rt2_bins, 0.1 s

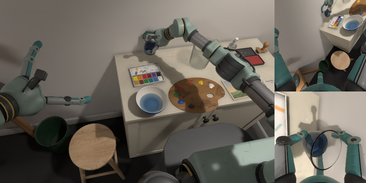R 773 57 892, 48 46 -74, 87 -37 33, 76, tips 0 -47 146, 37 22 146, -42 23 147. L 364 441 1159, 74 -41 -54, -54 -84 -10, 142, tips 0 109 127, 93 -53 131, -93 -53 131. Camera 24 279 1563, 55 -12 -83, -19 -98 2

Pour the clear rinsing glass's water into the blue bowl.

0 128 128 129 128 128 128 146 128 128 128 128 128 128 128 128 128 128 128 128 128 128 128 0 128 128 128 128 128 128 128 128 128
